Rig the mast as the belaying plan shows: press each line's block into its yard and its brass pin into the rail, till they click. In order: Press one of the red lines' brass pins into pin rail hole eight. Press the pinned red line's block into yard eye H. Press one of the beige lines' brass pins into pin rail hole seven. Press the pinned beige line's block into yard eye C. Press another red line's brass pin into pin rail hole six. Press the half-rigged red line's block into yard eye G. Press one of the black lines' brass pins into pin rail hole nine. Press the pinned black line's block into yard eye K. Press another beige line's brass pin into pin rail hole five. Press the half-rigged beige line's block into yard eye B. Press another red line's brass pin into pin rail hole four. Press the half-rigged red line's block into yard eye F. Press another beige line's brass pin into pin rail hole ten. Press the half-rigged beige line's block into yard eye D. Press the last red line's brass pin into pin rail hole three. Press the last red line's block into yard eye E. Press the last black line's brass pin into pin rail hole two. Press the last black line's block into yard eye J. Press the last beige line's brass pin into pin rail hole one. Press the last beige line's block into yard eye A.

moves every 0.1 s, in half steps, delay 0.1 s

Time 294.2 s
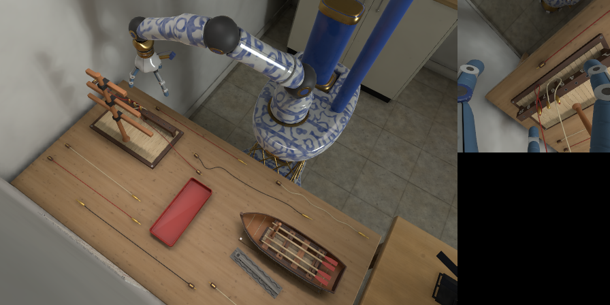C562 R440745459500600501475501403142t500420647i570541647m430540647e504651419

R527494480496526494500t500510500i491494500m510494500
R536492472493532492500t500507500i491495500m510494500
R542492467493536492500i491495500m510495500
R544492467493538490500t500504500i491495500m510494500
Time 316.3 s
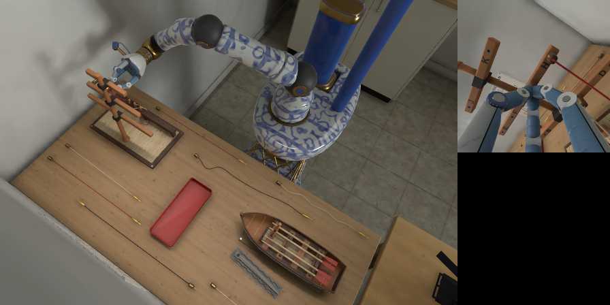C562 R412721431444501417502600500000t500493647i505502646m495502646e494668441

hold
R484500473t500532474i463480461m537480461
R486500475t500519486i476487480m524487480
R489500479t500501497i497499496m503499496
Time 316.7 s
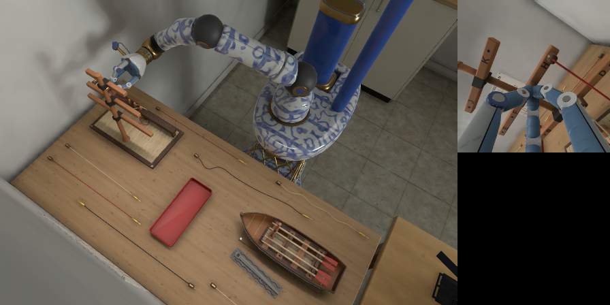C562 R412721431444501417502600500000t500493646i505502646m495501646e494668441

R493500484t500493500i507505501m493505501
R502498494t500493501i508506502m492507502
R509500507t500494502i509507504m491507504
R515500521t500498501i508507504m491507504
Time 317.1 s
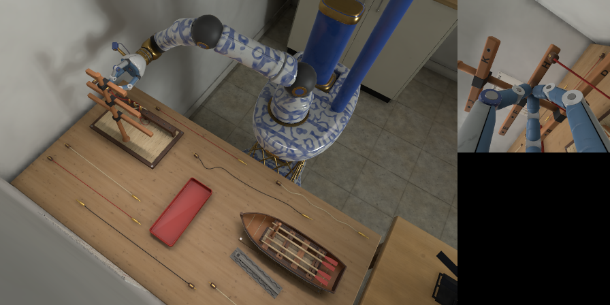C562 R413720431445501417501600500010t500486647i510505645m489506646e494668441

R524500536m497502501
R531498546i499500500m501499500e510494533
R534498552t500501499i498498499e519488551
R536496558e526484562
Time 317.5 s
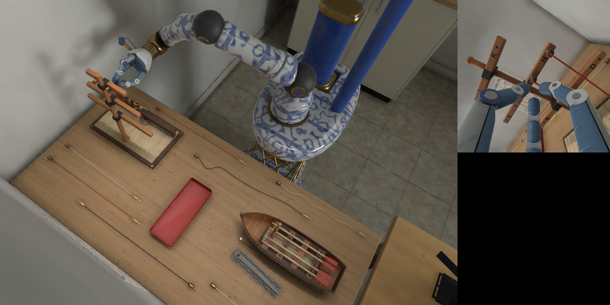C562 R419720440444500417502600499015t500486647i513508647m487508647e496666448

R542492563e530484564
R542492563e528488556
R538492556e527490550
R529490544e523492539
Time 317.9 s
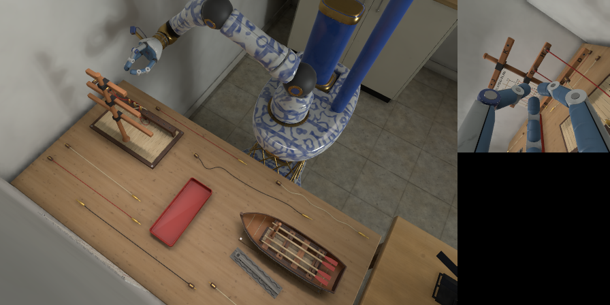C562 R427719453444500417501600499013t500486646i513507647m487507647e502663461

R522492533e518496529
R513496519e511498517
hold
hold
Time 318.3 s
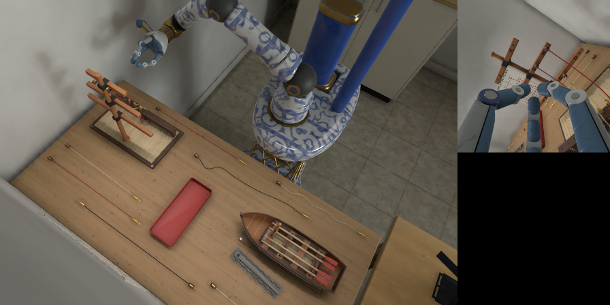C562 R430718458444500417502600499013t500486646i513507647m487507647e505663465

hold
R500500500
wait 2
Rt500492504i506504503m493504503
Rt500471507i525514506m475514506
Rt500452505i544526504m456526504
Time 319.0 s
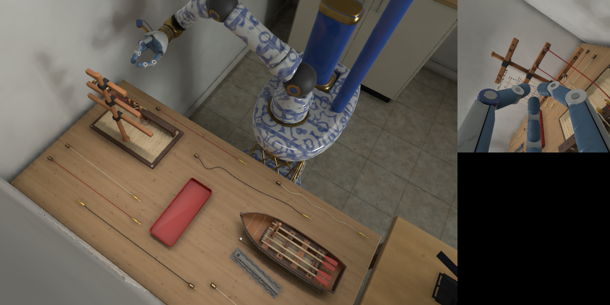C562 R430718458444500417502600499022t500481649i516509648m484510649e505663465

Rt500445497i549528497m451528497
Rt500461493i536521493m465520493
Rt500480494i519511494
hold
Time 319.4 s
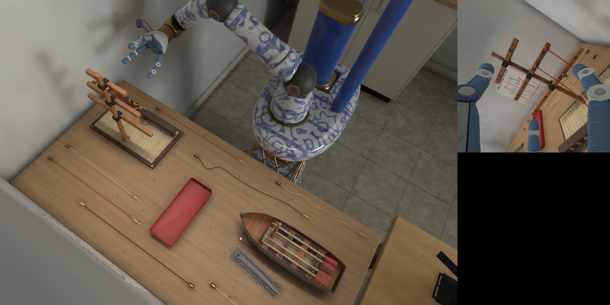C562 R430718458444500417502600499139t500422648i567539648m434538649e505663465

Rm497502499
hold
hold
Re511496513
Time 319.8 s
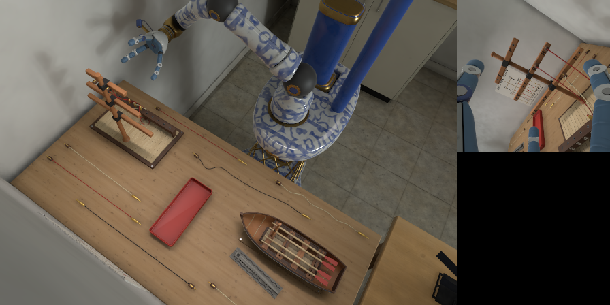C562 R430718458444500417502600499142t500418647i571541647m429541647e505663465

Re522494529
Re526494536
R500498502t500502500i499499500m501499500e528494536
R500490500502500500500t500507500i494497500m506496500e528490528
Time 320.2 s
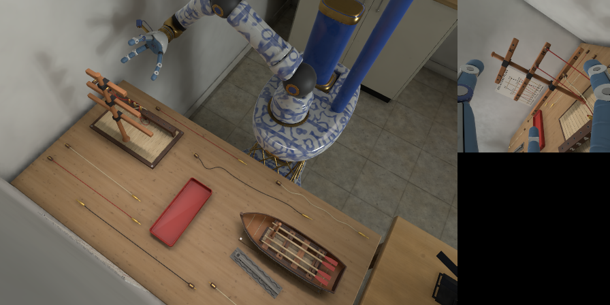C562 R430718458444500417501600499142t500418647i571541647m429541647e510662472

R500476500504498502500t500512500i490494500m510494500e521484513
R500456500508496501500t500511500i490494500m510495500
R500436500510496501500t500508500i491495500m509495500
R500416500512496501500t500506500i491495500m509495500
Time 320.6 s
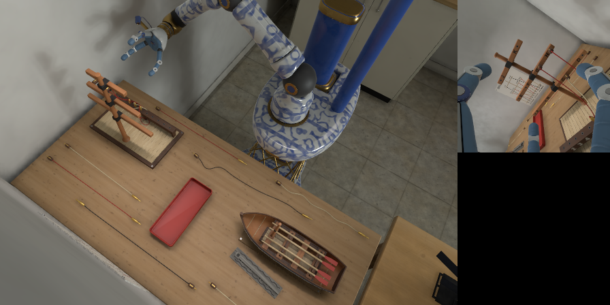C562 R430712458446503416501600503122t500431647i560535647m440535647e514656472

R502400498516494501500t500504500i491495500m509495500
R500392498516492501500t500505500i491495500m509495500
R500392500516492503500t500507500i491494500m509494500
R500392500516492503500t500508500i490494500m509494500
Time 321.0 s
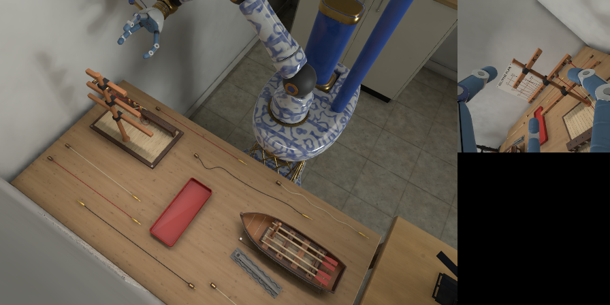C562 R430694458449511415500599513104t500437647i550529647m449529647e519647467

R502392498514492503500t500508500i490494500m509494500
R511404491514492503500t500508499i490494495m510494495
R521418483514492503500t500508499i490494490m510494491
R540442467514490503500t500508500i489494487m511494488
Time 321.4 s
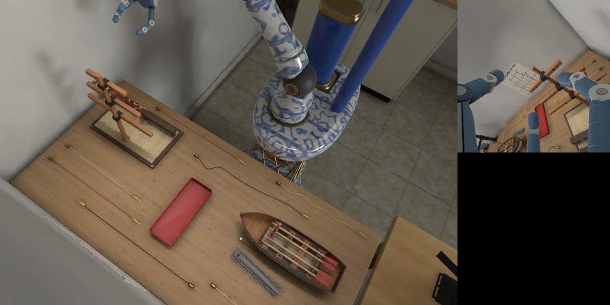C562 R432670457454521414497597526074t500448646i536521644m463521644e524639461

R555462454516490503500t500510495i490495490m510495490
R570478441516490503500t500512491i490495495m510495494
R582490432516490501500t500511489i491495499m509495498
R586498430514488501500t500512491i495497499m505497499
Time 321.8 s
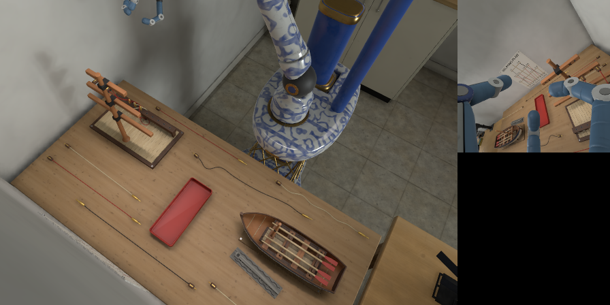C562 R444663447459530414492593536046t500462640i523514633m476514633e536628451

R586500432514488501500t500509495i496497500m505497500
R586500432516488501500t500507498i496497500m504497500
R586500430516488501500t500505499i497498500
R586500430516486501500t500505500
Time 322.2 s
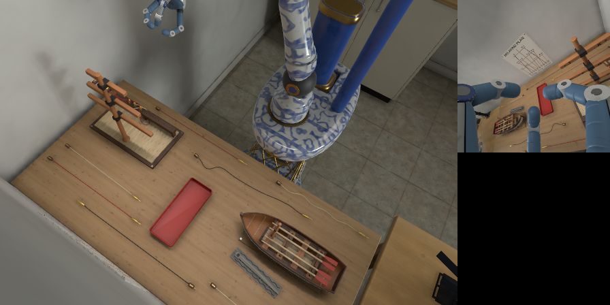C562 R463663432465539415488588545029t500474633i518510633m482510633e553620440

R586500430516486501500t500505500
R586500430514486501500t500503499i497498498m503499498
R586500430514486499500t500501500i499500500m501500500
R586498430514486499500t500501499i498499499m502499499
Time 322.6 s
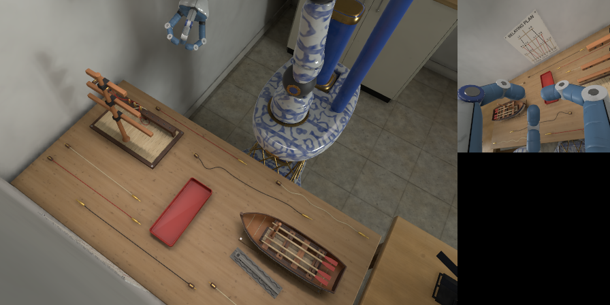C562 R481663418471547417482583553022t500479632i516509632m484509632e571617429

R586498430514486501500t500505497i494496496m506496496
R588500430514486501500t500502501i501501501m499501501
R586500430514486501500
R586498430514486499500t500499502
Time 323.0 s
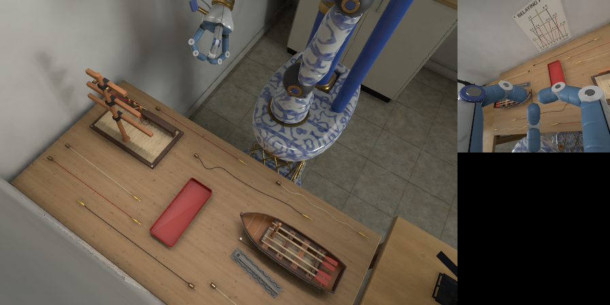C562 R499663403478555420477577559018t500482632i514508631m486508631e590620421

R586498430514486499500i502501501e582530465
R580500437512486499500e572532469
R568500443510488499500e561530476
R551498457506490500500
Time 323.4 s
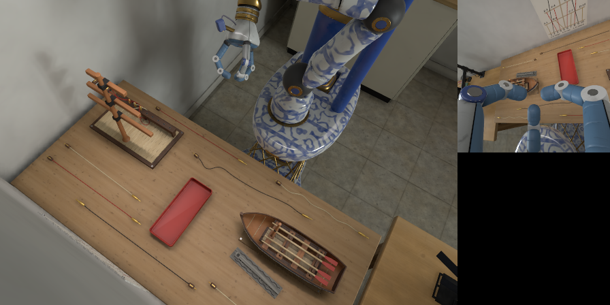C562 R517663390485563424471571564022t500481633i516510633m484510633e606627415

R534498472504492500500
R517500485
hold
hold
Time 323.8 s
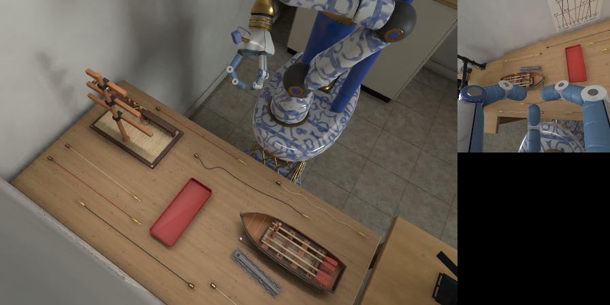C562 R523663384488565425468569565022t500481633i516510633m484510633e610629414

R500498500
hold
R508500495502498500500
R517500487
R532500474504494502500
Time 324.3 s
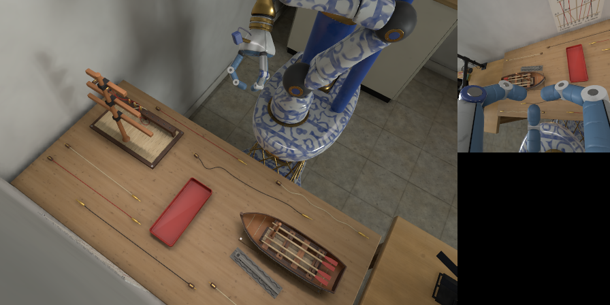C562 R524663384489565425468569565022t500481633i516510633m484510633e612630414

R550500461508492501500e539526487
R567500445510490499500e549536485
R578498437510488499500e553542488
R584498432510484499500e551546481
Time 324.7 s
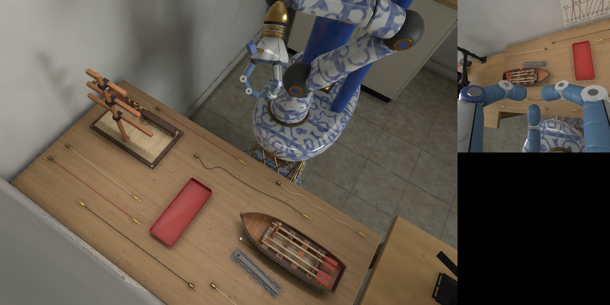C562 R534663376492569428464565567022t500481633i516510633m484510633e619635412

R586498432510484499500e547546481
R586500430512484499500e543546481
R586500430510484499500e537544484
R584500430510484499500e531538490
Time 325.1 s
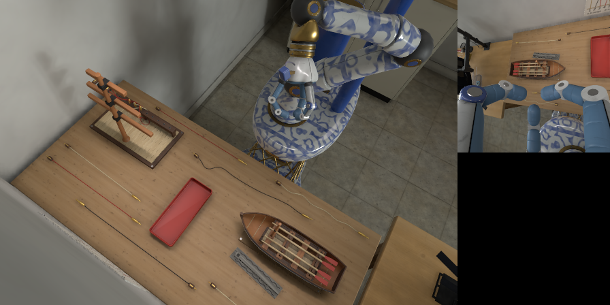C562 R554663360499575434456559568022t500481633i516510633m484510633e631647407

R586498430510484497500e526532496
R580506437508484497500e521532489
R570516443508484497500e517530485
R555536452508482497500e515524491
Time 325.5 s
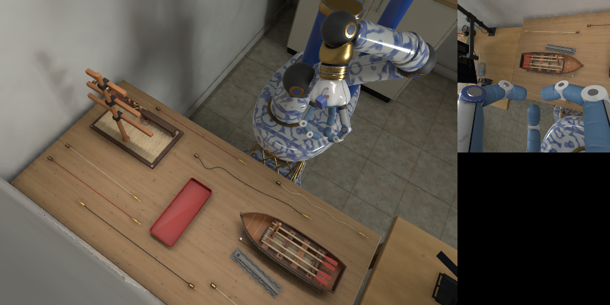C562 R572664347506580441449554567022t500481633i516510633m484510633e636654404

R538558467508482497500e514520497
R521580483508484497500e512518499
R507596491508484497500e510518497
R500606498508484497500e508516493
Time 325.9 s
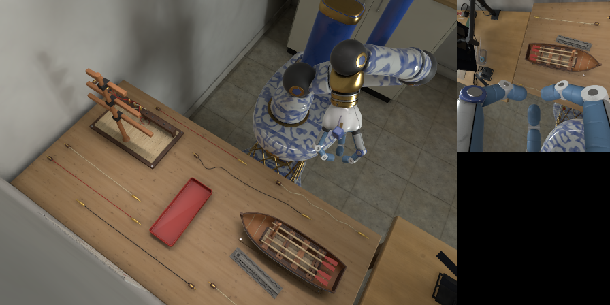C562 R579678340514584447441550564022t500481633i516510633m484510633e639659404

R498608500510484497500e502502500
R498608500510484499500e496490504
R498608500508484499500e492488499
R498608500508484497500e491496483
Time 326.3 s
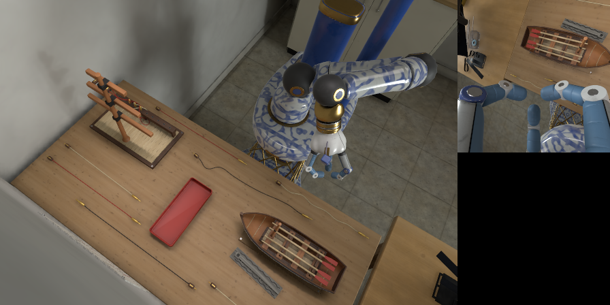C562 R579702340522587455435547559022t500481633i516510633m484510633e638658403

R498608500508484497500e488504467
R498610500508484497500e485510455
R498610500508484497500e483512449
R498608500508486497500e480518443
